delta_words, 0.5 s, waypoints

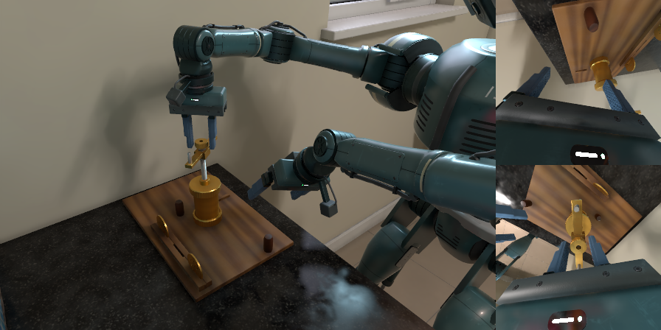R -104 358 677, -1 100 -1, -99 -1 12, 38. L 55 455 617, -45 78 44, -88 -29 -37, 100. Base. Camera 586, 0 52 85, 100 1 0

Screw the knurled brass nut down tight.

R right 0 ccw 61 L left 78 down 67 away 46 tipaway 21 ccw 14 B500500500
